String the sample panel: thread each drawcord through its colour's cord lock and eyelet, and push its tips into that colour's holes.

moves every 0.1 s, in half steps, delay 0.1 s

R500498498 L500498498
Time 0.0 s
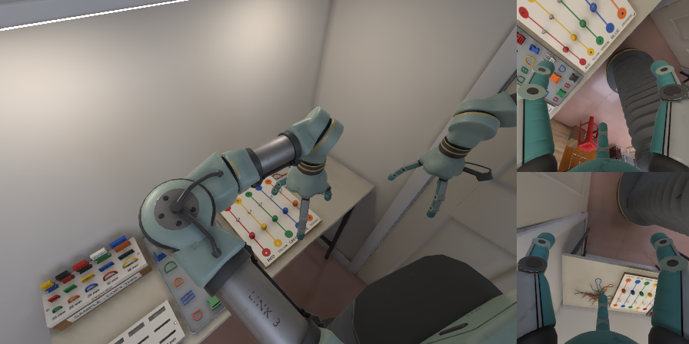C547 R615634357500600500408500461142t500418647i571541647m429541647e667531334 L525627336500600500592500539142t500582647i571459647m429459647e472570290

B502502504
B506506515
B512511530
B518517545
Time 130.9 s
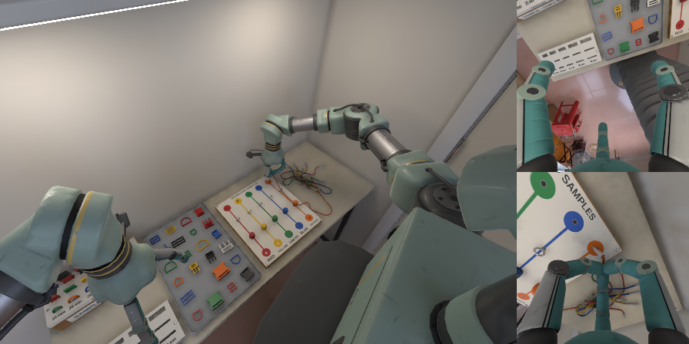C547 R510682416500600500542500591000t500493634i506505634m493504632e573600392 L447617281500600500561500579142t500582647i571459647m429459647e424562215

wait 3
R503498499
R504498502
hold
R504496502
R504496502
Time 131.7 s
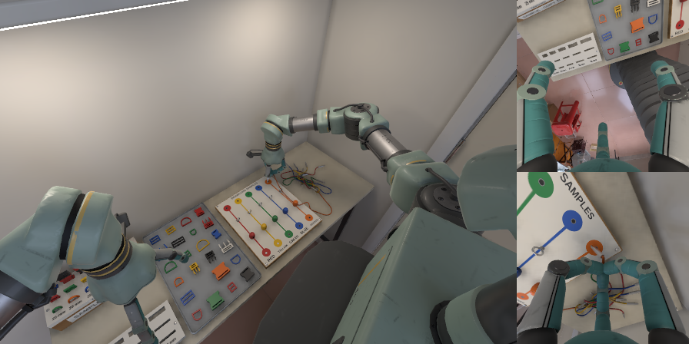C547 R511682417500600500543500591000t500493634i506505634m493504632e573600392 L447617281500600500561500579142t500582647i571459647m429459647e424562215

hold
R502496501
hold
hold
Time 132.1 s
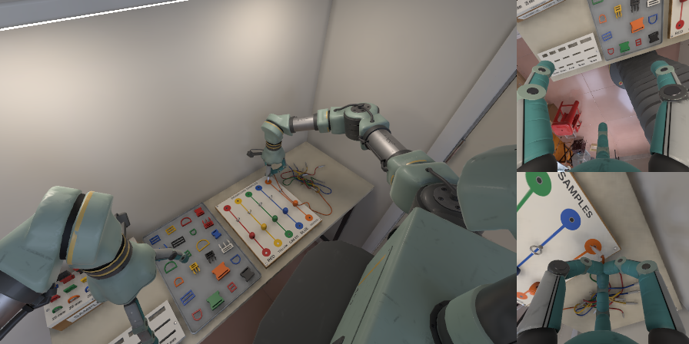C547 R511682417500600500542500591000t500493634i506505634m493504632e573600392 L447617281500600500561500579142t500582647i571459647m429459647e424562215

R501496498
hold
hold
hold
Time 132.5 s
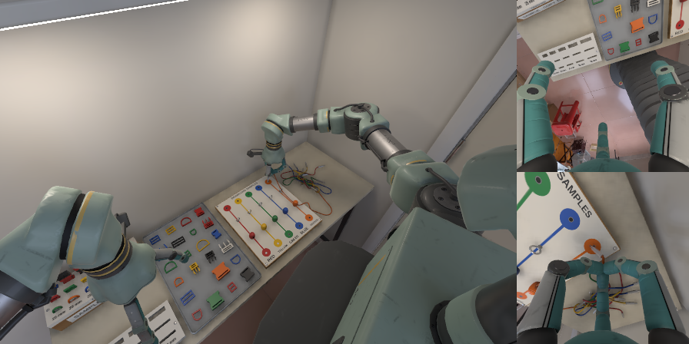C547 R511682418500600500542500591000t500493634i506505634m493504632e573600392 L447617281500600500561500579142t500582647i571459647m429459647e424562215

hold
hold
hold
hold
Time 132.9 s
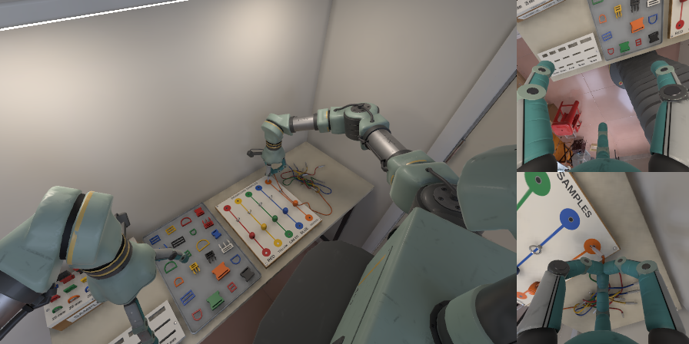C547 R511682418500600500542500591000t500493634i506505634m493504632e573600392 L447617281500600500561500579142t500582647i571459647m429459647e424562215

R503498499
hold
R504496502
hold
hold
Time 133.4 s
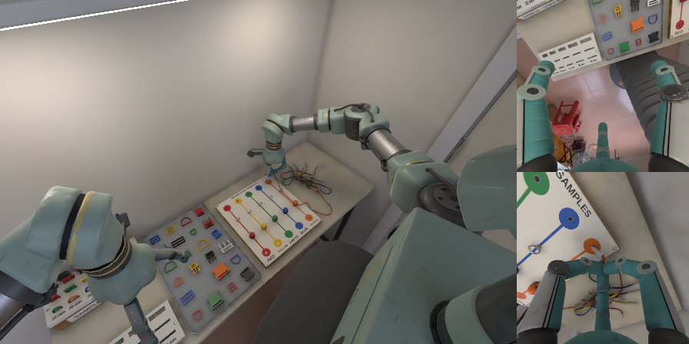C547 R511682418500600500542500591000t500493634i506505634m493504632e573600392 L447617281500600500561500579142t500582647i571459647m429459647e424562215

R503496499
hold
R502496501
hold
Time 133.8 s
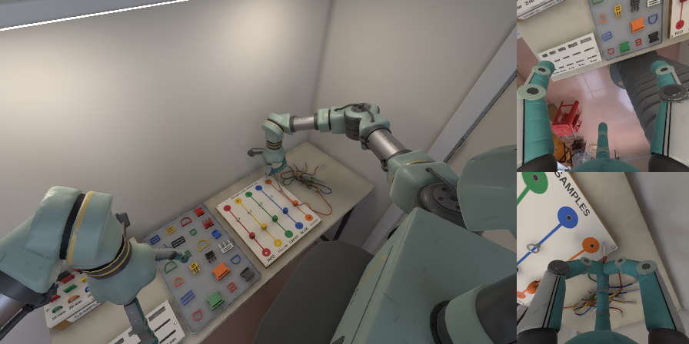C547 R511682418500600500542500591000t500493634i506505634m493504632e574600392 L447617281500600500561500579142t500582647i571459647m429459647e424562215

hold
hold
hold
hold
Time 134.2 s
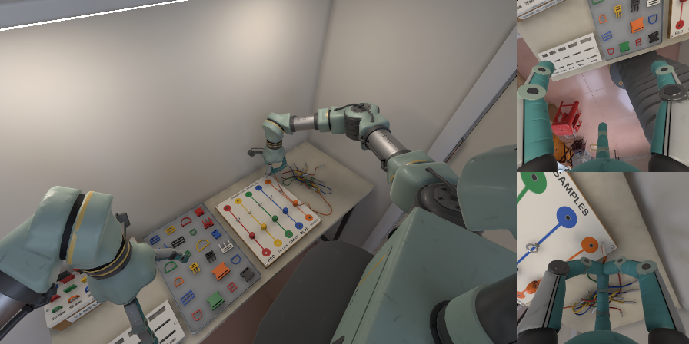C547 R511682419500600500543500591000t500493634i506505634m493504632e573600392 L447617281500600500561500579142t500582647i571459647m429459647e424562215

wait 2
R503506484500522500500
R505516469500544500500
R506522461500556500500
R506522463500554500500
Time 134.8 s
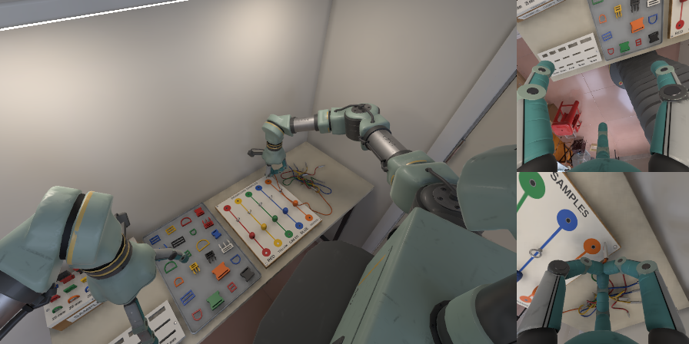C547 R512683417500600500553500585000t500493634i506505634m493504632e574601392 L447617281500600500561500579142t500582647i571459647m429459647e424562215

R505522465499548502500
R505520469500544500500
R506518472500538500500
R505514474500534500500
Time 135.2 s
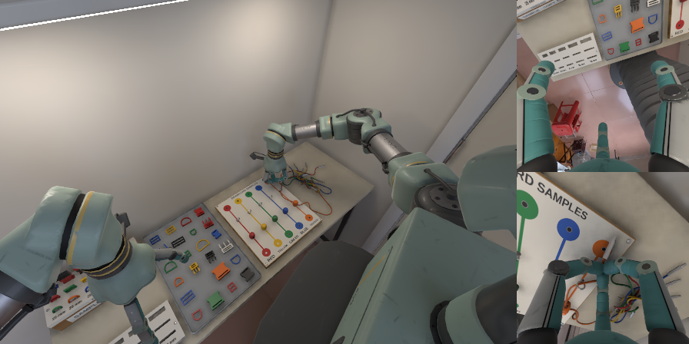C547 R513688411500600500577500564000t500493634i507505634m493504632e577604392 L447617281500600500561500579142t500582647i571459647m429459647e424562215

R507510475502526501500
R508506477502520501500
R507502484500512500500
hold
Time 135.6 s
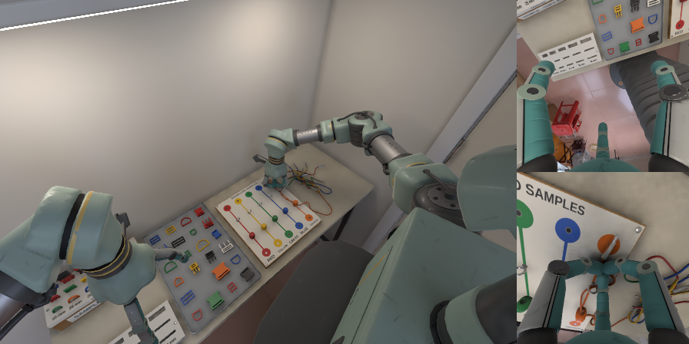C547 R514690406500600500587500549000t500493634i507505634m493504632e578606391 L447617281500600500561500579142t500582647i571459647m429459647e424562215

Rm504497497
hold
hold
Rt500504496i494496495m503498497
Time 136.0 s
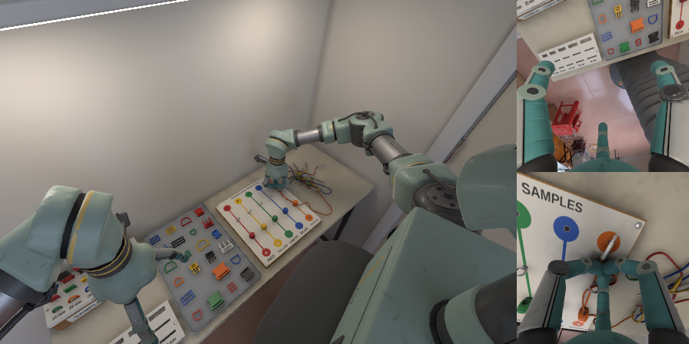C547 R514690406500600500588500547000t500493634i507505634m494504632e579606391 L447617281500600500561500579142t500582647i571459647m429459647e424562215

Rt500499498i499499497m498500499
Rt500493499i505502498m493503500
Rt500491500i507503499m492504501
Rt500493500m491504502
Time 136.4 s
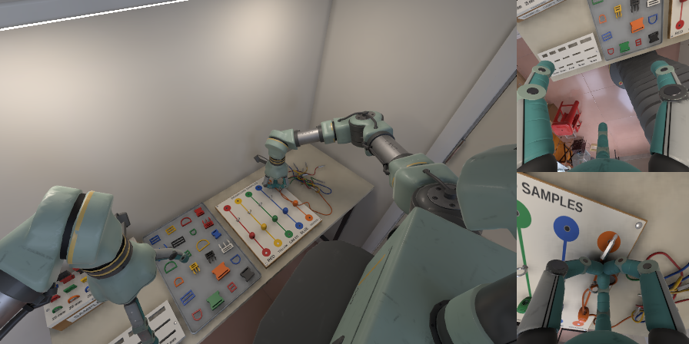C547 R514690406500600500588500547001t500491633i508505633m494505631e579606391 L447617281500600500561500579142t500582647i571459647m429459647e424562215

Rm491502502
R500498496m492501501
hold
R500488496500498500500m494499502
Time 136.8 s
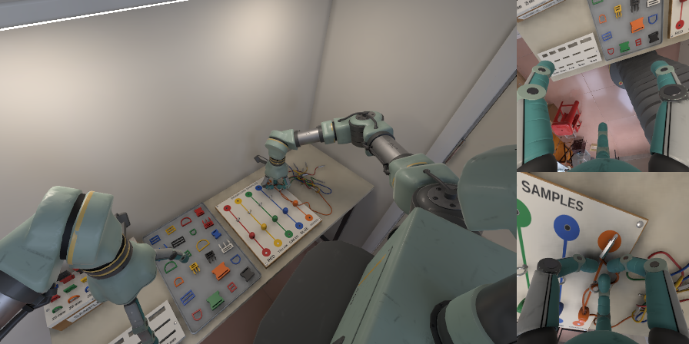C547 R514690406500600500588500547016t500484633i514508633m487510632e579606391 L447617281500600500561500579142t500582647i571459647m429459647e424562215

R502470496500496500500m495498502
R504462500502486501500m496497502
R511468505502474501500m498497501
R514482508500472500500m503499500
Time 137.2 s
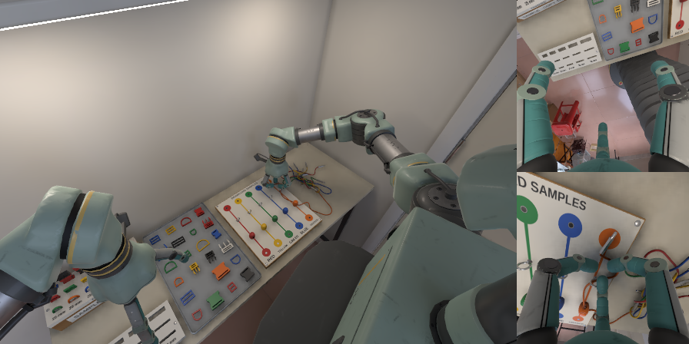C547 R514687406500600500587500550019t500484633i514508633m482509634e580604392 L447617281500600500561500579142t500582647i571459647m429459647e424562215

Rm504500499
Rm504500499
hold
hold
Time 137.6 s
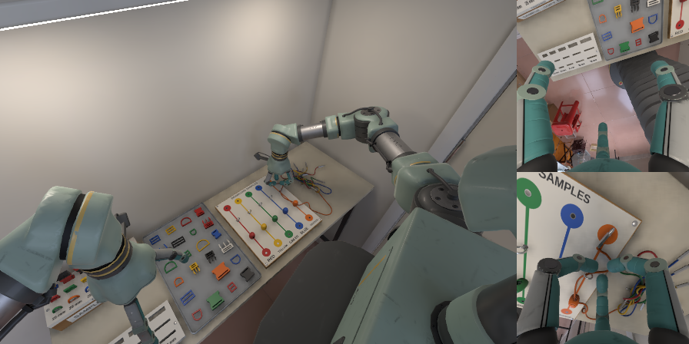C547 R516685407500600500580500560017t500484633i514508633m485508633e581603392 L447617281500600500561500579142t500582647i571459647m429459647e424562215

hold
hold
R501496498
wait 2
R495498498502518501500
R487498499502538501500
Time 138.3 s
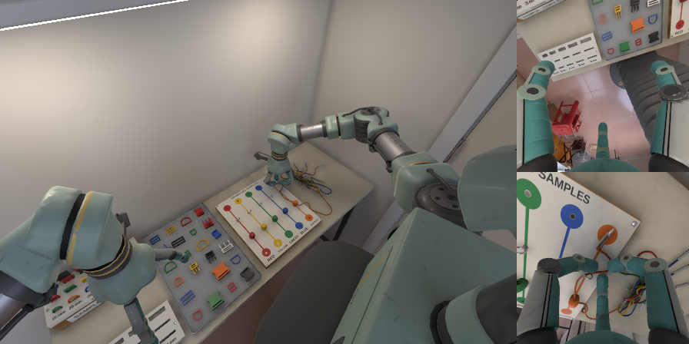C547 R516685407500600500580500560016t500484633i514508633m486508633e581603392 L447617281500600500561500579142t500582647i571459647m429459647e424562215

R483498499500554500500
R482498501500558500500
R483500499500560500500
R483500499500558500500
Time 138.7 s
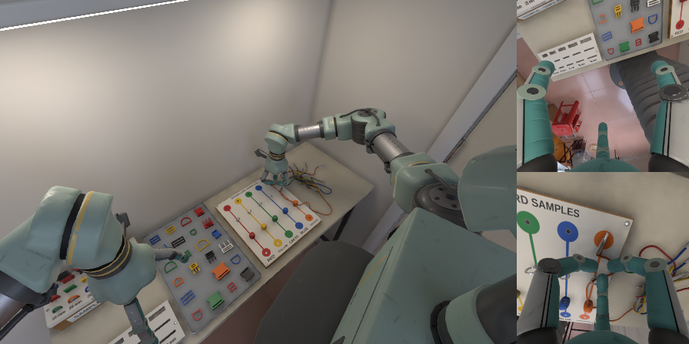C547 R513685407500600500594500535016t500484633i514508633m486508633e579604392 L447617281500600500561500579142t500582647i571459647m429459647e424562215

R483502499500554500500
R486506498500546500500
R492512499501530498500
R497518497501514498500
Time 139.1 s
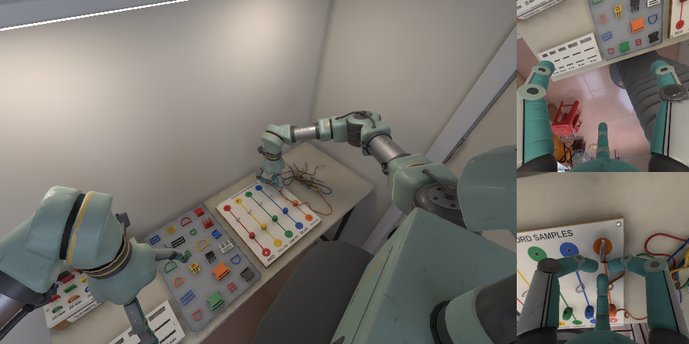C547 R510686408500600500600500501016t500484633i514508633m486508633e576606391 L447617281500600500561500579142t500582647i571459647m429459647e424562215

R499520497
R501522498
R501514498
hold
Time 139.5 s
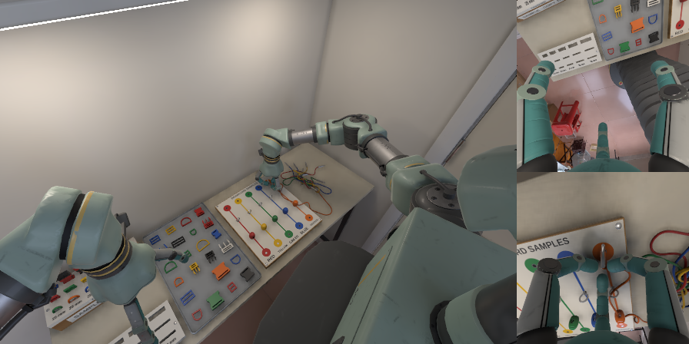C547 R509690408501600500600499495016t500484633i514508633m486508633e574609391 L447617281500600500561500579142t500582647i571459647m429459647e424562215

hold
Rt500504500i496498500m504498500
Rm505498500
Rt500504500i496498500
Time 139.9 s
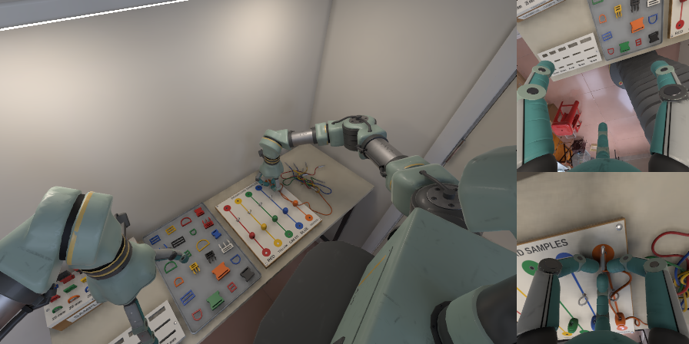C547 R509691408501600500600499495012t500486632i512507633m487507633e574609391 L447617281500600500561500579142t500582647i571459647m429459647e424562215

Rt500504500i496498500m504498500
Rt500504500i496498500m504498500
Rt500504500i500500501m504498500
Rt500499500m505497500
Ri501500499
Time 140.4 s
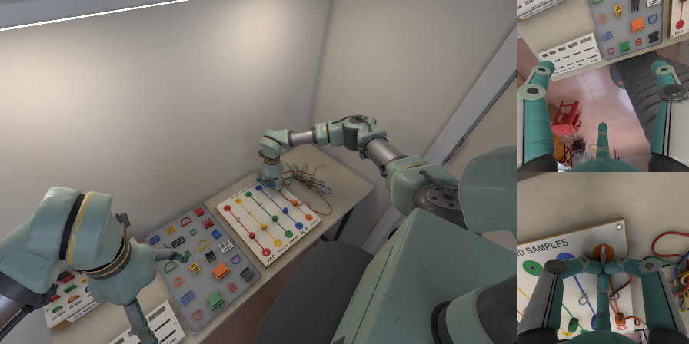C547 R509691408501600500600499495004t500490633i509506633m492505633e574609391 L447617281500600500561500579142t500582647i571459647m429459647e424562215

Rt500502499i497498498m502499498
hold
hold
hold
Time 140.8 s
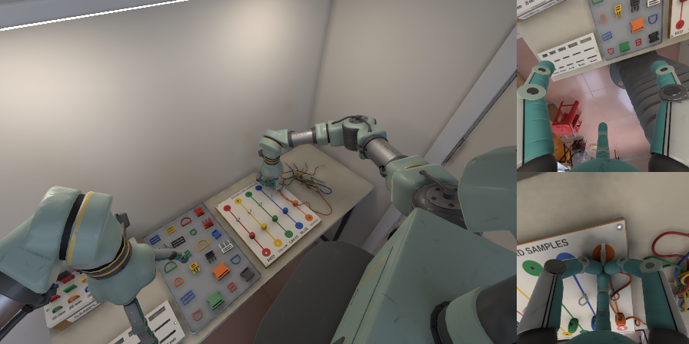C547 R509691408501600500600499495003t500490633i509506633m494504632e574609391 L447617281500600500561500579142t500582647i571459647m429459647e424562215

Rm501499499
R503498497
R503496499
R503492499
R501488498
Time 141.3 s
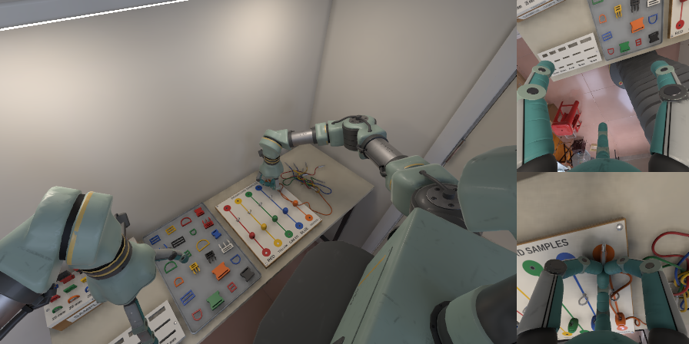C547 R509691408501600500600499495002t500491633i509506633m494504632e574609391 L447617281500600500561500579142t500582647i571459647m429459647e424562215

R501480498
R501476498
R500470500
R497468501
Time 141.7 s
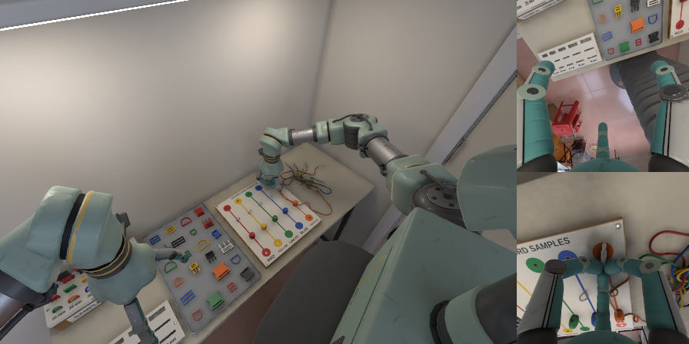C547 R509688408501600500600499495002t500491633i509506633m494504632e575608391 L447617281500600500561500579142t500582647i571459647m429459647e424562215

R497464503
R496464505
R497468503
R497474501
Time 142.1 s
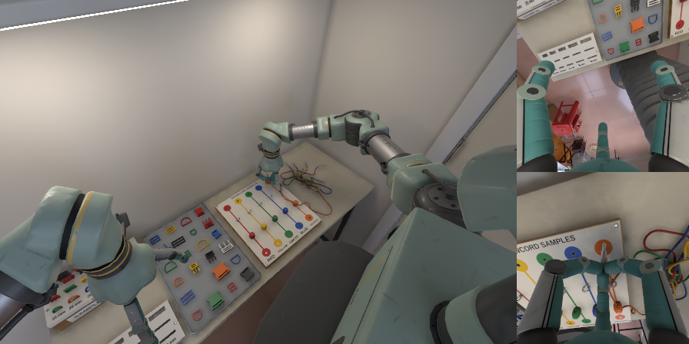C547 R509683409501600500600499495002t500491633i509506633m494504632e575605392 L447617281500600500561500579142t500582647i571459647m429459647e424562215

hold
R501492498
hold
hold
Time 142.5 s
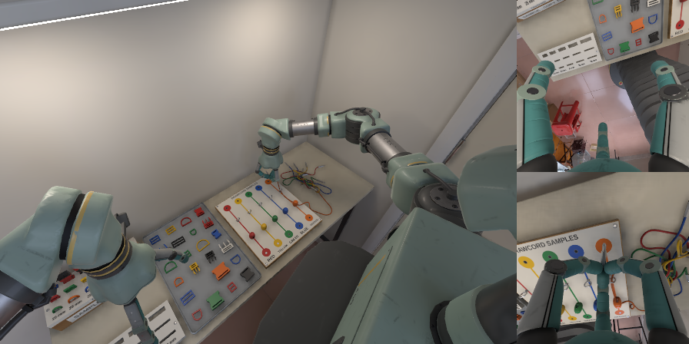C547 R508680409501600500600499495002t500491633i509506633m494504632e575603392 L447617281500600500561500579142t500582647i571459647m429459647e424562215

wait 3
R498496499496518509500i497497498
R496496498490536517500m502499499
R496498500483548523500t500503498
R496498500480550524500
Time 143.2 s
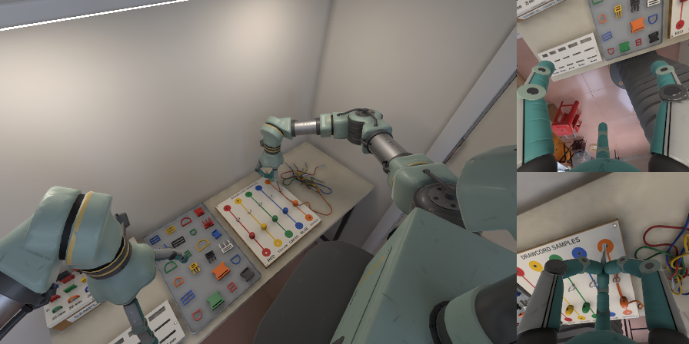C547 R507680409494600497598505482002t500491633i509506633m494504632e577604392 L447617281500600500561500579142t500582647i571459647m429459647e424562215

R495498502477550522500
R496498500476550520500
R496498500474550519500
R494498499474548519500
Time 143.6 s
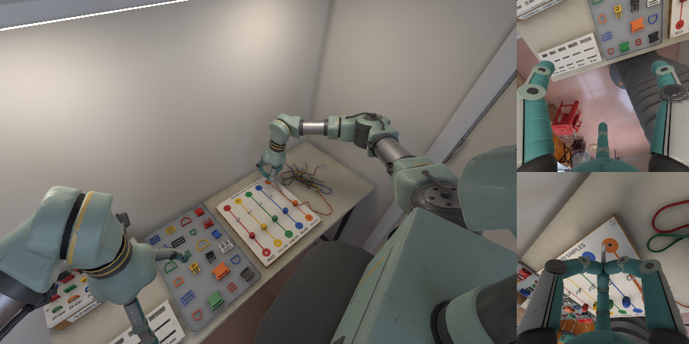C547 R506680409478597487586513451002t500491633i509506633m494504632e582608391 L447617281500600500561500579142t500582647i571459647m429459647e424562215

R493498501472548518500
R494498499468546517500
R494498499467546516500
R494498499465544515500
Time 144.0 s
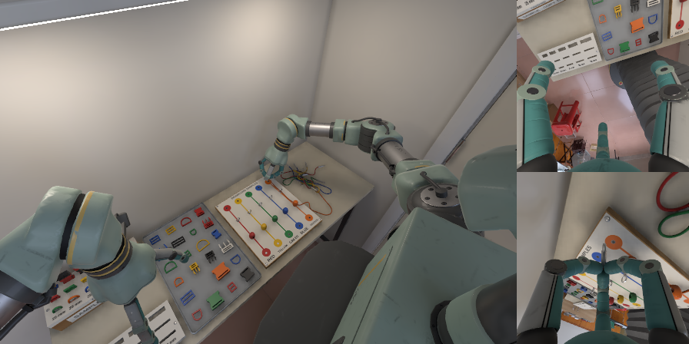C547 R504680409463590478566509426002t500491633i509506633m494504632e587612390 L447617281500600500561500579142t500582647i571459647m429459647e424562215

R494500499464544512500
R494500499462542511500
R494500499460540511500
R494500499458540512500
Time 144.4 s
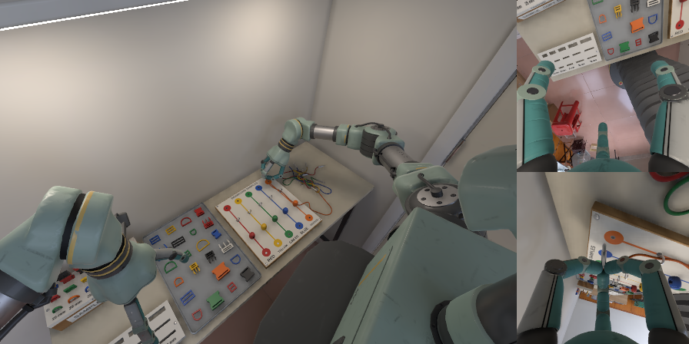C547 R503680410449581470543494410002t500491633i509506633m494504632e589616388 L447617281500600500561500579142t500582647i571459647m429459647e424562215

R494498499456538511500
R494500499457536509500
R495506498466526507500
R497512497477518503500
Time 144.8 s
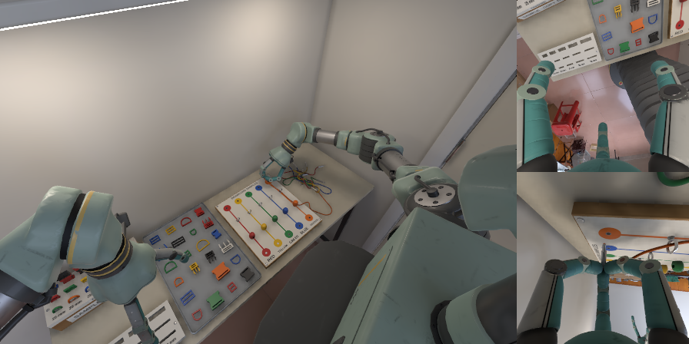C547 R501681410436568463522471407002t500491633i509506633m494504632e590620386 L447617281500600500561500579142t500582647i571459647m429459647e424562215

R497510497488508501500
hold
hold
hold
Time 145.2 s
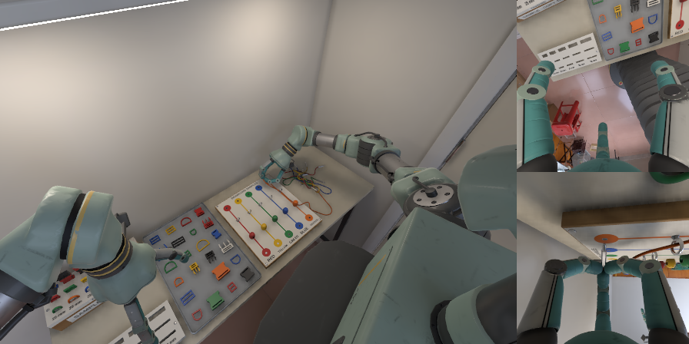C547 R500682410434564462518464409002t500491633i509506633m494504632e588623385 L447617281500600500561500579142t500582647i571459647m429459647e424562215

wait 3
R503500497
R503502497
R503504497
hold
R502502496
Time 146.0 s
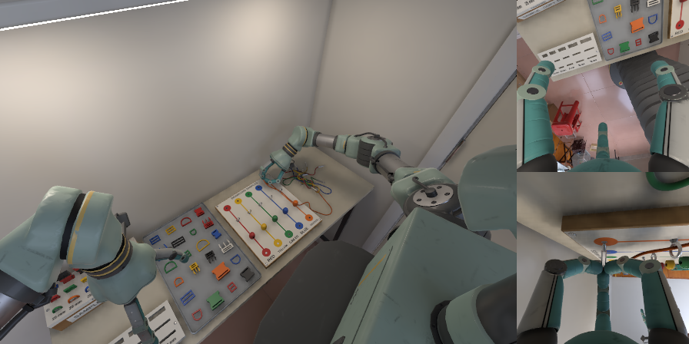C547 R501683410434564462518464408002t500491633i509506633m494504632e588624385 L447617281500600500561500579142t500582647i571459647m429459647e424562215

hold
R503500499
R503500499
hold
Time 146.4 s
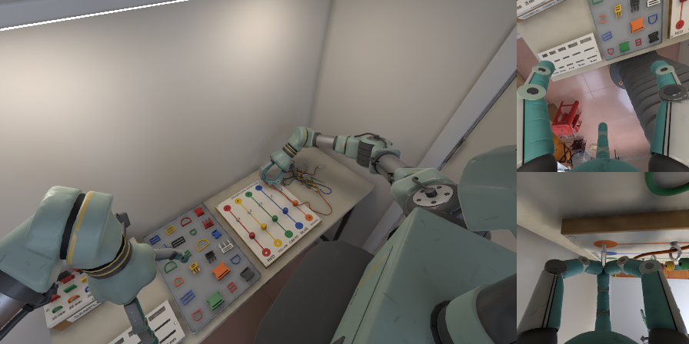C547 R501684410434564462518464408002t500491633i509506633m494504633e588624385 L447617281500600500561500579142t500582647i571459647m429459647e424562215

hold
hold
hold
hold
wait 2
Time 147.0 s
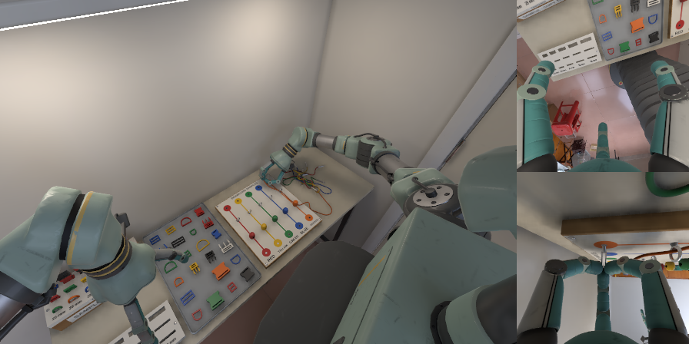C547 R501684410434564462518464408002t500491633i509506633m494504633e588624385 L447617281500600500561500579142t500582647i571459647m429459647e424562215

hold
R504496500
R506496501
R509494504
R510494502
R512494503
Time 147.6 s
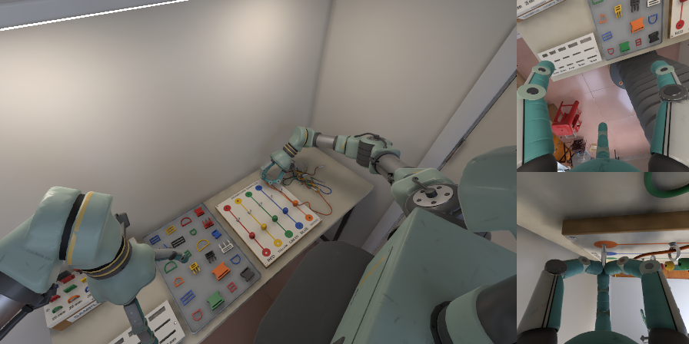C547 R501684410434564462518464409003t500491633i508506633m493505633e588624385 L447617281500600500561500579142t500582647i571459647m429459647e424562215

R512494503
R510492502
R508492501
R508494501
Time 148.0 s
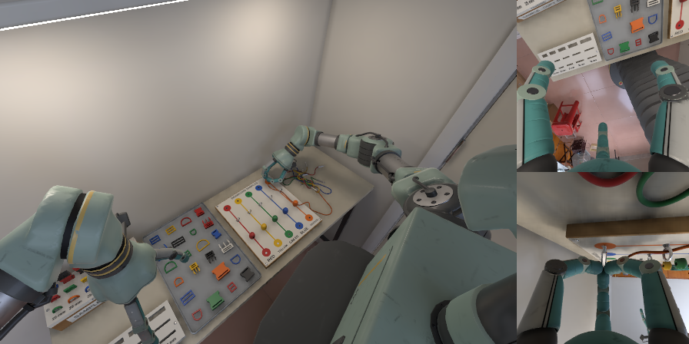C547 R503684411434564462518464408002t500491633i509506633m494504633e589623385 L447617281500600500561500579142t500582647i571459647m429459647e424562215

R508496501
R508496501
R508496501
R508498501
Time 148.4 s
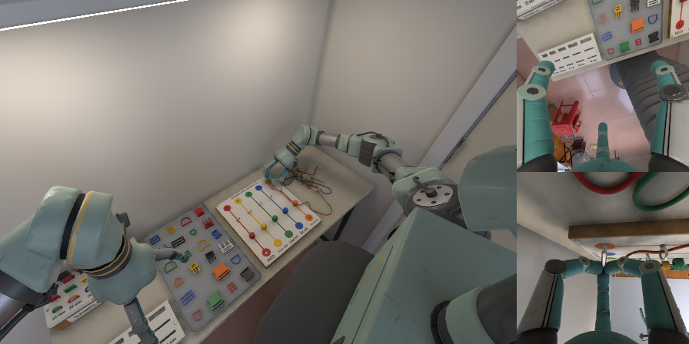C547 R505683412434564462518464408002t500491633i509506633m494504633e590623385 L447617281500600500561500579142t500582647i571459647m429459647e424562215

hold
hold
hold
hold
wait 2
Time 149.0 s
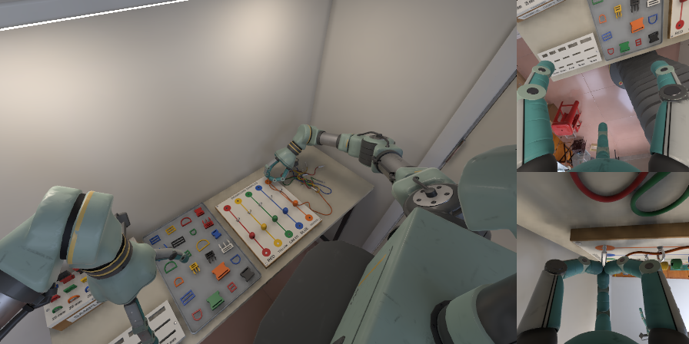C547 R506684413434564462518464408002t500491633i509506633m494504633e590623385 L447617281500600500561500579142t500582647i571459647m429459647e424562215

hold
R494492493498500504500
R487488490497500507500
R481488485493500510500
R479492484492500512500
R482498486493500510500
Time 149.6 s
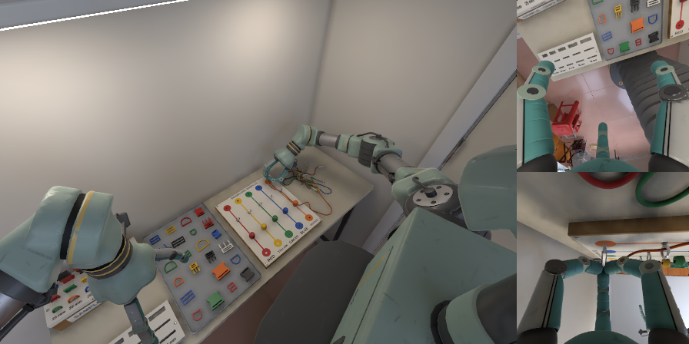C547 R504682412432561460519463409002t500491633i509506633m494504633e589624385 L447617281500600500561500579142t500582647i571459647m429459647e424562215

R489504491497500507500
hold
hold
hold
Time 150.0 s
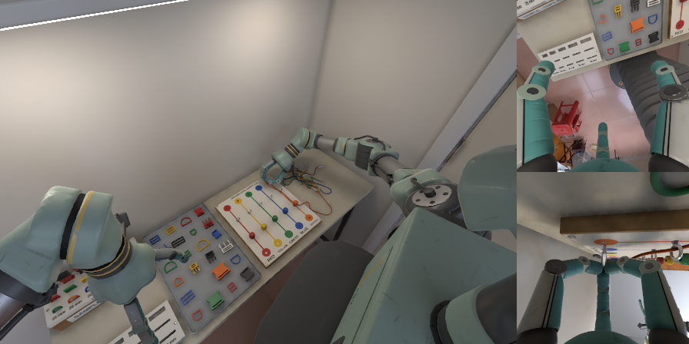C547 R501683410429556458521461411002t500491633i509506633m494504633e587626384 L447617281500600500561500579142t500582647i571459647m429459647e424562215

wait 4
R503498499
R503500499
R503500499
R501500498
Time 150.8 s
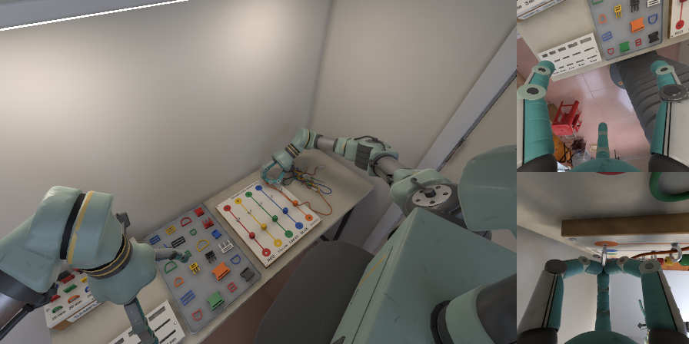C547 R501683410429557459521461410002t500491633i509506633m494504633e587626384 L447617281500600500561500579142t500582647i571459647m429459647e424562215

R503500499
hold
R503500497
hold
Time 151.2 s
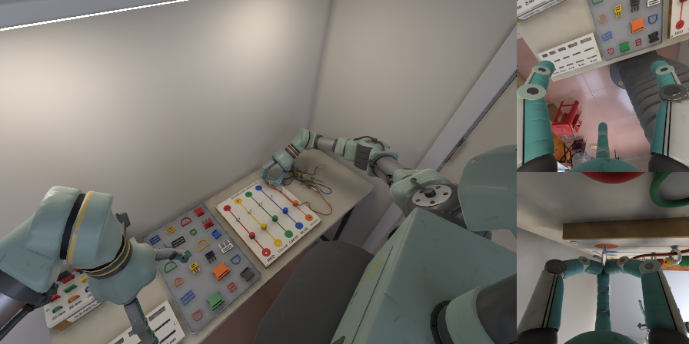C547 R501684411429556458521461410002t500491633i509506633m494504633e587626384 L447617281500600500561500579142t500582647i571459647m429459647e424562215

R503500497
hold
R503500499
hold
hold
